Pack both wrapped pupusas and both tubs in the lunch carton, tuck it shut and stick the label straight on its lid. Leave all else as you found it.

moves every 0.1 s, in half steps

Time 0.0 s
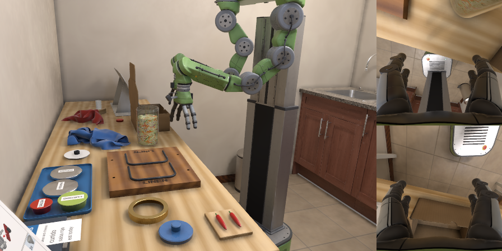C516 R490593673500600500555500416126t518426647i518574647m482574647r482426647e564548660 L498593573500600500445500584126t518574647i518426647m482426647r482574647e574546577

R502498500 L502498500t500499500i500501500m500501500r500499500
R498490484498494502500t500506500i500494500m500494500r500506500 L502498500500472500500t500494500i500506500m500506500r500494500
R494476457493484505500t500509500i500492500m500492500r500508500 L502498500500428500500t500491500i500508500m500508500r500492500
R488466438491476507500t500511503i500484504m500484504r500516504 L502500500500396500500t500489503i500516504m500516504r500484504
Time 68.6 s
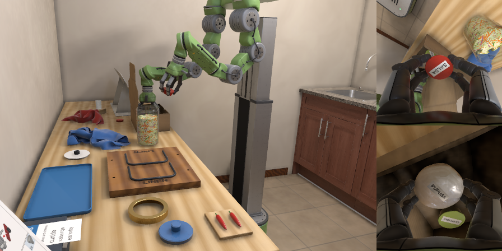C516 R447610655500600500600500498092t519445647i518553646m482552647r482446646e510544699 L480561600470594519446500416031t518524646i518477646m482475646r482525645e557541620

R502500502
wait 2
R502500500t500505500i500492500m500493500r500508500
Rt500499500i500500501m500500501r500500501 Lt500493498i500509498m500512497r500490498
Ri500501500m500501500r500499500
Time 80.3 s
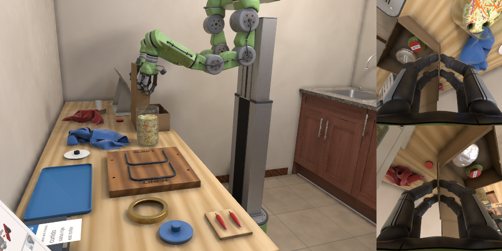C516 R428563676475587457588503453000t519492646i518506645m482507646r482493645e515531717 L452562601479597508453497412000t518506646i518493646m482493646r482506646e533529616

R525502491495538505500 L515502520501460506500
R526502489495538505500 L515502520501460506500
R526502487495538505500 L515502522501462506500
R526504487495538505500 L515504522501462506500
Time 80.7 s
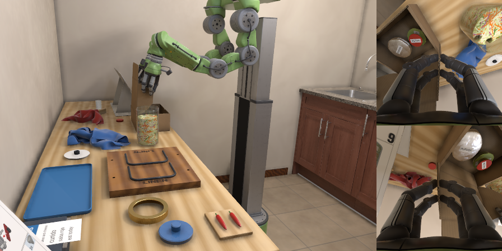C516 R433563674461585464572504431000t519492646i518506645m482506646r482493646e526535718 L454563605473596502480496402000t518506646i518493646m482493646r482506646e539534620

R524504487493538505500 L513504522501462508500
R524504487493538507500 L513506524503462510500
R524506485491538509500 L513508524502462512500
R526508485490536511500 L513508524502464512500
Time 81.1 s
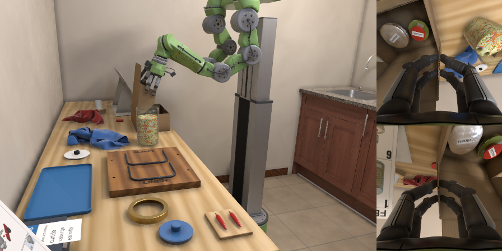C516 R437564671447580472550503413000t519492646i518506645m482506646r482493646e535537719 L457564610466594494507497400000t518506646i518493646m482493646r482506646e545539624

R526510487490536511500 L513510522502464514500
R526512487488536512500 L515512522502464516500
R528514488488532516500 L517516523501468520500
R530520490485528520500 L519520523501472524500
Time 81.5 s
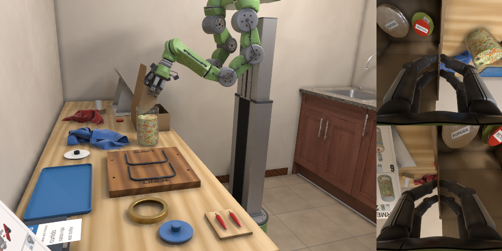C516 R441567670434573481527499404000t519492646i518506645m482506646r482493646e543540723 L459567614457589486531500405000t518506646i518493646m482493646r482506646e553545627

R533526496484522526500 L526528520498478530500
R534534501485516532500 L530534516495484536500
R533538507487508537500 L533540513493492537500
R531542508487502539500i500486493m500482490 L531542510489498537500
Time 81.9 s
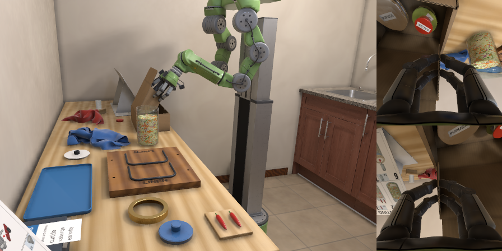C516 R448573670418554481518494402000t519492646i518506645m482506646r482493645e554544733 L465573617439576478540505408000t518506646i518493646m482493646r482506646e572552628

R527544510489498539500 L529546506487502539500
R525546510491496539500 L525548506487504539500
R521548509493496539500 L524550503487504539500
R517546506493496537500 L520546503487502537500
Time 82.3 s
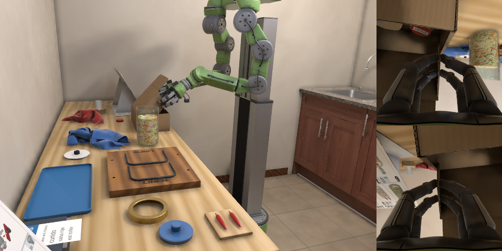C516 R452581672407528477522494403000t519492646i518506645m482507646r482493645e560548742 L469582618421554473536507407000t518506646i518493646m482492646r482506646e593554625

R512530502495496523500 L514532502491502523500
R504514499497498510500
hold
hold
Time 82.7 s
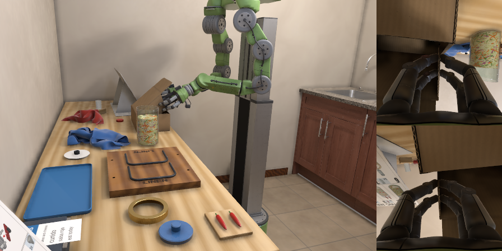C516 R453584672405521475524493403000t519492646i518506645m482506646r482493645e561550744 L470584618417548472535506407000t518506646i518493646m482493646r482506646e598553624

R500500500 L500500500
hold
hold
L502498500
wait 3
Lt500493497i500509496m500510496r500491496
Lt499500500i500501500m500501500r500499500
Lt500501500i500499500m500499500r500501500
Lt500501500i500498500m500499500r500501500
Lt500501499m500498499r500501499
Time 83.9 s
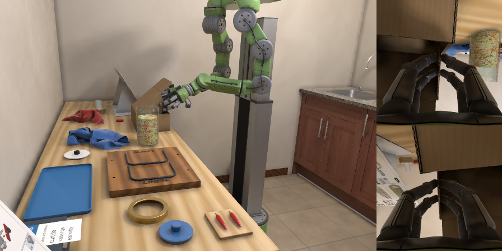C516 R453583672405521475524493403000t519492646i518506645m482506646r482493645e561550744 L471584619417548472535506407002t518509647i518491646m482491647r482508647e598553624

Lt500502499i500497499m500497499r500502499
Lt500506500i500494500m500494500r500507500
Lt500506499r500508500
Lt501505500r500505501
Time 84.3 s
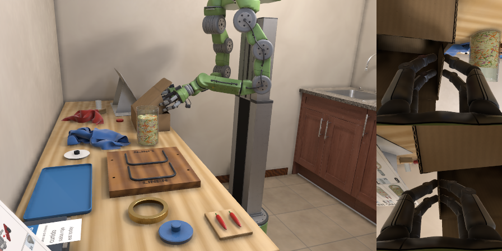C516 R453584672405521475524493403000t519492646i518506645m482506646r482493645e561550744 L471584619417548472535506407013t518516647i518487646m482486646r482514646e598553624

hold
L508496503t500499500i500499500
L521488507r500499500
L539478509500502500500
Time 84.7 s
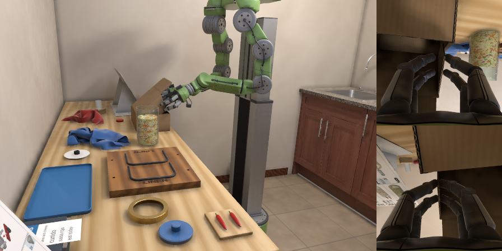C516 R453584672405521475524493403000t519492646i518506645m482506646r482493645e561550744 L472583619417548472535506407016t518517646i518485646m482485646r482516647e600552623

L553468509498504498500
L560462502491510495500t500499500
L556460490484518488500
L551460483480524483500
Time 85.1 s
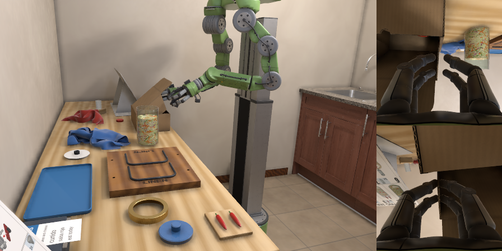C516 R453584672405521475524494403000t519492646i518506645m482506646r482493645e561550744 L484576620417551475528499404015t518516646i518485646m482485646r482515647e611547620

L545458484478526483500
L535458493478528483500t500496500i500505500m500504500r500495500
Re500498500 L526460502478528483500e514488528
L515462510478528483500t500495500i500505500m500505500r500495500e500496516
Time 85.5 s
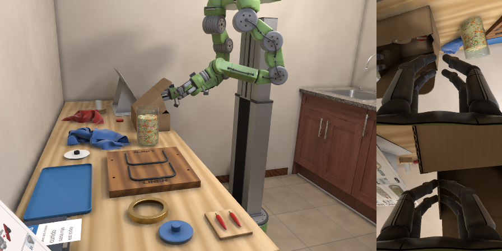C516 R453584672405521475524493403000t519492646i518506645m482506646r482493645e561550744 L492567618420558483508482402009t518513646i518488647m482487646r482512647e618541626

L508464513478528483500t500496500i500505500m500505500r500494500e487502504
L506462517478528483500t500496500i500505500m500505500r500494500
L503462523478528483500t500495500i500505500m500505500r500494500
L500462526476528481500t500496500i500504500m500505500
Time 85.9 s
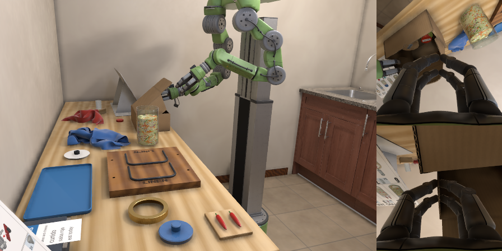C516 R453584672405521475524494403000t519492646i518506645m482506646r482493645e561550744 L494559622425565488486467407000t518507647i518493647m482492647r482506647e614541626

L498464528476528481500t500497499i500506498m500506498r500494497
L494468527478526483500t500496498i500507497m500507497r500492497
L492470529478526483500i500507497r500493497e435514489
L489472533478528481500e426514494
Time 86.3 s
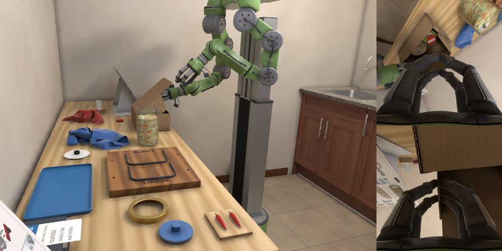C516 R453584672405521475524493403000t519492646i518506645m482506646r482493645e561550744 L493553628431572491463455418000t518506647i518494647m482493647r482505647e603543623

Re500504500 L485474534478528481500e426502498
L481478536478526481500
L480482540478526483500r500494497
L478482541478528483500m500505497
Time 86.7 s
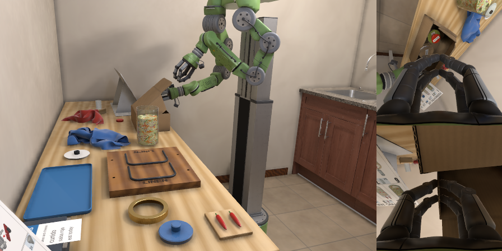C516 R453584672405521475524493403000t519492646i518506645m482506646r482493645e561550744 L490548636440579491443449435000t518506647i518494647m482493647r482505647e588542623

L476486541478528483500i500506497
L474490541478528483500t500497498
L472490543478528483500i500505498m500505498
L472490545480526483500i500505498
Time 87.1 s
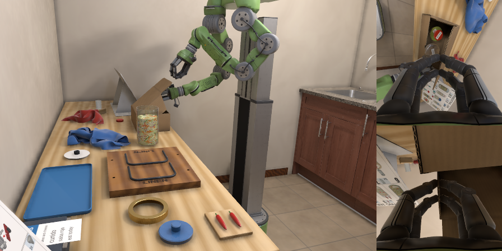C516 R453584672405521475524493403000t519492646i518506645m482506646r482493645e561550744 L484546644448585489425449457000t518507646i518494647m482493646r482505647e575537626

L472490543480526483500r500495498
L479492533484522486500
hold
L499498504t500497499m500505498
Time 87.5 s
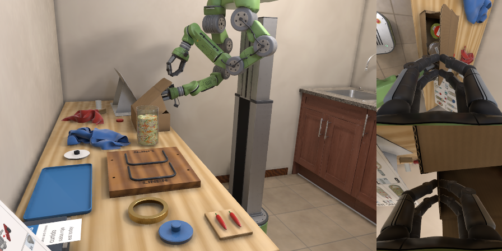C516 R453584672405521475524493403000t519492646i518506645m482506646r482493645e561550744 L480545651455588486416453474000t518507646i518494647m482493646r482505647e566531631

hold
L502500498500500500500i500504498r500496498
hold
Lm500504498
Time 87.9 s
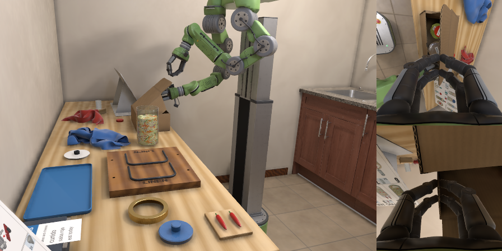C516 R453584672405521475524494403000t519492646i518506645m482506646r482493645e561550744 L480545651455588486416453474000t518507646i518494647m482493646r482505647e566531631

L496510497
L488528496
L487536494
L489528494t500498498
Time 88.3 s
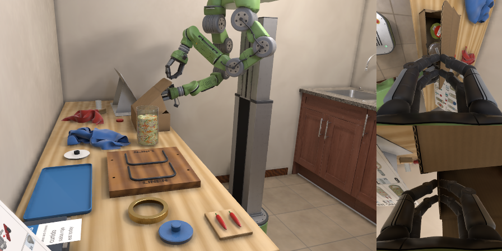C516 R453584672405521475524494403000t519492646i518506645m482506646r482493645e561550744 L478550651455588486415453474000t518507646i518494646m482493646r482505647e566533631

L496522497
L504520501
L512524502500500502500r500496498
L516530504499500504500t500497499
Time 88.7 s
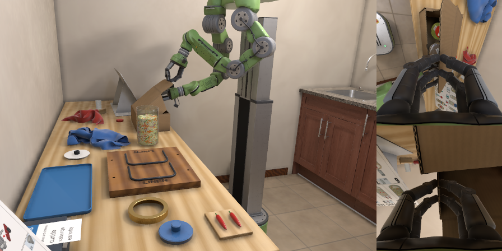C516 R453584672405521475524494403000t519492646i518506645m482506646r482493645e561550744 L479554651455588486416453474000t518508646i518495646m482493646r482505646e567536630

L518538504497500504500
L518544504497500506500
L516546504497500508500
L512546502497500510500
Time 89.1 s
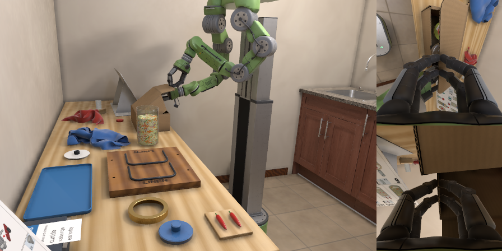C516 R453584672405521475524494403000t519492646i518506645m482506646r482493645e561550744 L482561652451586485418448475000t518507646i518495646m482493646r482506646e573540627

L508544501496500512500
L502540498496500512500
L502526498r500495498
L504502501500502498500t500498499
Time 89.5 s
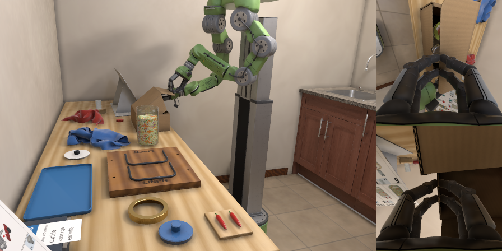C516 R453584672405521475524494403000t519492646i518506645m482506646r482493645e561550744 L482568652444581483422442476000t518507646i518495646m482493646r482507646e578544624

L504482501501502492500
L502468498504500488500
L502470498504500488500
hold
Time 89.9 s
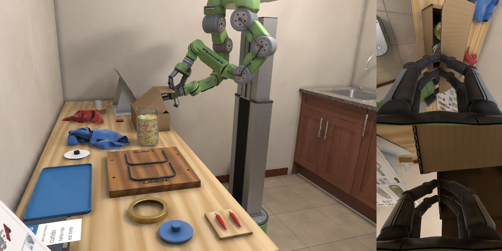C516 R453584672405521475524493403000t519492646i518506645m482506646r482493645e561550744 L482563652450585485419448475000t518508646i518495646m482493646r482507646e575541626

Lr500494498
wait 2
Rt500507497i500493497m500491496r500509496 L500500500
Rt500499500i500499500m500499500r500501500
Ri500501500m500501500r500499500
Rt500499500i500501500m500501500r500499500
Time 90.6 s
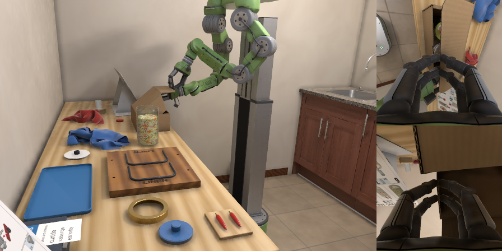C516 R453584672405521475524493403001t519490647i518507646m482508646r482491646e561550744 L482563652451586485418448475000t518508646i518495646m482493646r482506646e574541626

Rt500499499i500502499m500502499r500499499
Rt500498500i500503500m500503500r500498500
Rt500495500i500506501m500506500r500494500
Rt500495500i500506501r500493501
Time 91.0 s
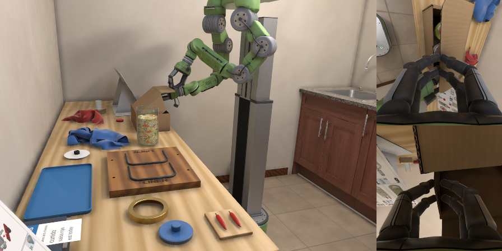C516 R453584672405521475524493403010t519485647i518511646m482512646r482487646e561550744 L482563652451586485418448475000t518508646i518495646m482493646r482506646e574541626

Rt500496500i500505501m500504501r500496501
hold
R510498501t500501500
R525494508i500501500m500501500 Lr500495498
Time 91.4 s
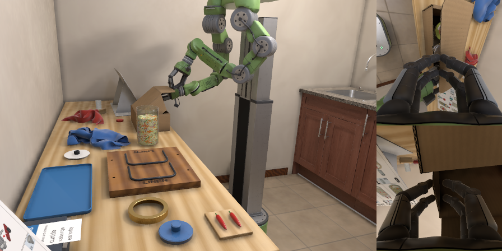C516 R454583672405521475524493403016t519483647i518515646m482515647r482484647e561550744 L482563652451586485418448475000t518508646i518495646m482493646r482506646e574541626

R538492517500502498500t500496500i500507500m500507500r500494500 Li500503498
R546492533503502494500t500489500i500513500m500512500r500489500
R533494553506506487500t500484500i500517500m500516500r500484500
R510502576511512475500t500483500i500518500m500518500r500482500 Li500503499
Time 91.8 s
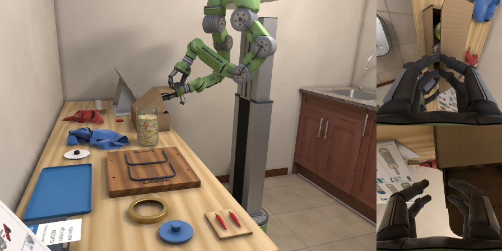C516 R462582681406528479521495402043t519470647i518529647m482528647r482471647e565546753 L482563652451586485418448475000t518507646i518494646m482493646r482506646e574541626

R485502579514514470500t500483500i500518500m500518500r500482500e558478478
R473496565515510468500t500483500i500518500m500519500r500482500e547492452 Lm500503498
R466490544511500467500t500483500i500518500m500518500r500482500e531496434 Lr500496498
R462484523506488469500t500483500i500518500m500518500r500482500
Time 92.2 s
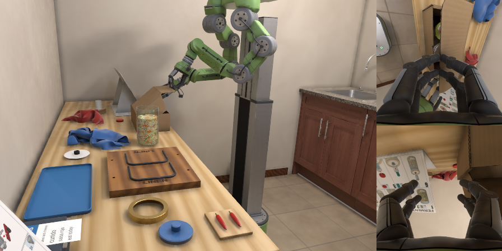C516 R456582694415550486516499401088t519447647i518551647m482551647r482449647e574542744 L482563652451586485418448475000t518507646i518494646m482493646r482506646e574541626

R459476506504478472500t500484499i500518499m500518499r500482499
R452470493502472472500t500487500i500515500m500515499r500485499e456518423
R450466485500470472500t500492500
R446464482500468472500i500504500 Lt500497499
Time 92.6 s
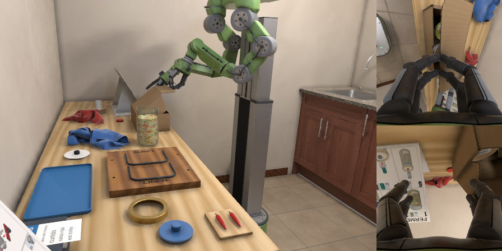C516 R447577692430566472534495406121t519432647i518569647m482568647r482432647e567545729 L482563652450586485418448475000t518507646i518494646m482493645r482506646e574541626

R446464482502470470500e382514459 Li500504499
R446466482502470470500e369510470 Le502496498
R448468483502472470500e366496477
R452472479502472470500e371476484 Li500504498
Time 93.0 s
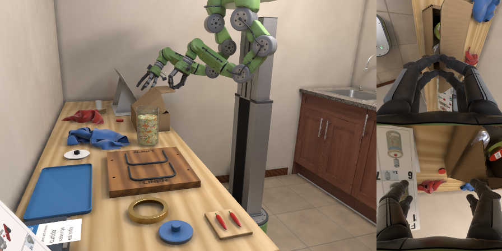C516 R436570689452578460551488415122t519431647i518569647m482569647r482431647e542546722 L482563652451586485418448475000t518507646i518494646m482493645r482505646e574540626

R459478474502474470500
R466484467502476472500
R473490462504478474500
R482496455505482477500
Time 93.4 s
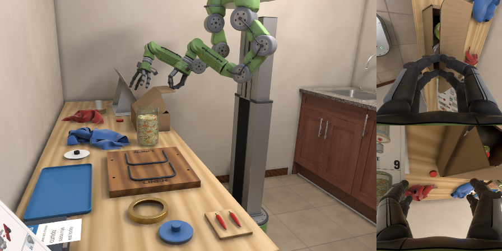C516 R429568681476586455561478424122t519431647i518569647m482569647r482431647e519539719 L482563652451586485418448475000t518507646i518494646m482493645r482505646e574540626

R489502448507486481500 Lt500498499
R496508441507488481500 Lm500503499
R499512437507488481500
R499514437507488481500
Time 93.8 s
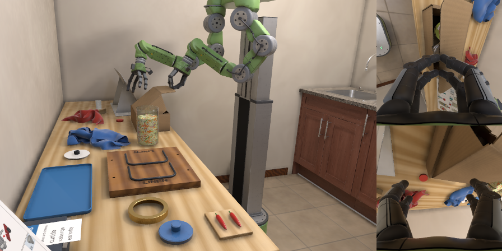C516 R428570669492591458564472429122t519431647i518569647m482569647r482431647e507533714 L482563652451586485418448475000t518507646i518495646m482493646r482506646e574540626

R501516437507488481500
R501516437505488480500
R501516436505488480500
R501516436507488481500
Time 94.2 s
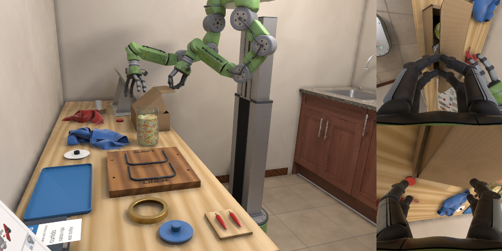C516 R428574656510592462566465433122t519431647i518569647m482569647r482431647e496527706 L482563652451586485418448475000t518508646i518495646m482493646r482506646e575540626

R501516436506488483500
R499516437506490483500 Li500503499
R499516437504490482500
R499516435504488482500
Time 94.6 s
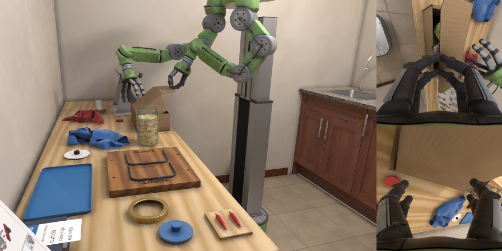C516 R428578643526591468566459437122t519431647i518569647m482569647r482431647e484517696 L482563652451586485418448475000t518507646i518494646m482493646r482506646e575540626

R501512448504490484500
R502504474
hold
hold
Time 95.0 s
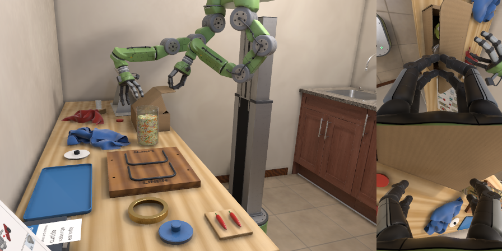C516 R428580637532590470566456439122t519431647i518569647m482569647r482431647e477510690 L482563651451586485418448475000t518507646i518494646m482493646r482506646e575540626

hold
hold
L502500500
hold
R502498500 Lm500504499
